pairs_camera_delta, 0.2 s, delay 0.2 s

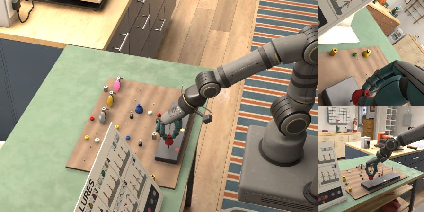R 32 92 1607, -2 74 68, -99 6 -10, 11, tips 13 27 105, 20 50 106, 5 51 105. Base. Camera 1232, 3 -74 -67

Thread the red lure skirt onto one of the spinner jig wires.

position x=+0 y=+8 z=+6 grip=+6 thumb thumb_x=+0 thumb_y=-3 thumb_z=+0 index index_x=+0 index_y=+3 index_z=+0 middle middle_x=+0 middle_y=+3 middle_z=+0 | base forward=+0 left=+0 turn_left=+0.0
